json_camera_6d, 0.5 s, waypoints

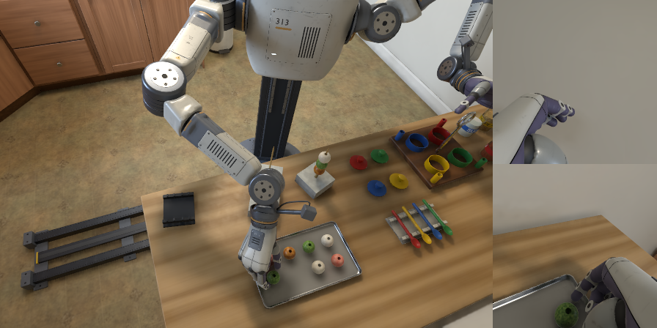R 61 260 708, 29 71 64, -51 68 -52, 22, tips 15 21 125, 15 73 125, 6 44 74, -10 40 66, -21 39 60. L 560 -119 689, -56 69 -46, -76 -20 62, 96, tips 15 12 123, 21 -106 124, 4 -106 125, -13 -107 122, -28 -104 102. Base. Camera 755, 5 -58 -81
{"right": {"position": [0.061, 0.260, 0.708], "rotation": [0.807, 0.175, -0.565, -0.513, 0.681, -0.522], "gripper": 0.022, "thumb": [0.015, 0.021, 0.125], "index": [0.015, 0.073, 0.125], "middle": [0.006, 0.044, 0.074], "ring": [-0.010, 0.040, 0.066], "little": [-0.021, 0.039, 0.060]}, "left": {"position": [0.560, -0.119, 0.689], "rotation": [-0.337, -0.694, -0.637, -0.755, -0.205, 0.622], "gripper": 0.096, "thumb": [0.015, 0.012, 0.123], "index": [0.021, -0.106, 0.124], "middle": [0.004, -0.106, 0.125], "ring": [-0.013, -0.107, 0.122], "little": [-0.028, -0.104, 0.102]}, "base": [0.000, 0.000, 0.000]}

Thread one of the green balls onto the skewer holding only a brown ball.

{"right": {"position": [0.063, 0.268, 0.715], "rotation": [0.806, 0.175, -0.566, -0.514, 0.680, -0.522], "gripper": 0.000, "thumb": [0.015, 0.030, 0.123], "index": [0.016, 0.064, 0.124], "middle": [0.006, 0.044, 0.074], "ring": [-0.010, 0.040, 0.065], "little": [-0.021, 0.039, 0.059]}, "left": {"position": [0.560, -0.119, 0.689], "rotation": [-0.337, -0.694, -0.636, -0.755, -0.204, 0.623], "gripper": 0.096, "thumb": [0.015, 0.012, 0.123], "index": [0.021, -0.106, 0.124], "middle": [0.004, -0.106, 0.125], "ring": [-0.013, -0.107, 0.122], "little": [-0.028, -0.104, 0.102]}, "base": [0.000, 0.000, 0.000]}
